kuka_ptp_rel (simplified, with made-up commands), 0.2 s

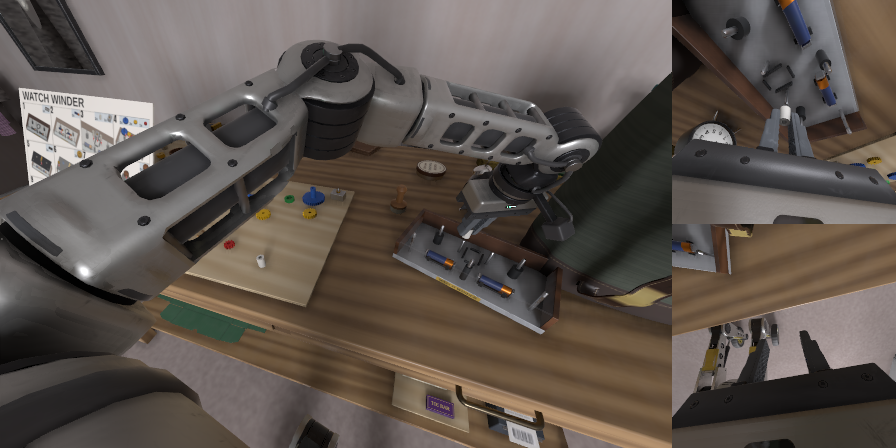R joints 129 73 -109 124 109 -98 42, 329 -291 946, 0 0 -100, 16 -99 0, 44. L joints 104 -7 -112 58 -83 80 98, 545 -37 859, 25 17 -95, -56 83 0, 13. Torso joints 291. Base. Head 27 41. Camera 115 38 1172, 67 34 -66, 45 -89 0

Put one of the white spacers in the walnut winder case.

R: GRIP(44.1)
L: PTP_REL {A1 -0.26, A2 -0.03, A3 -0.17, A4 0.26, A5 -0.18, A6 -0.27, A7 0.35}
L: GRIP(9.8)
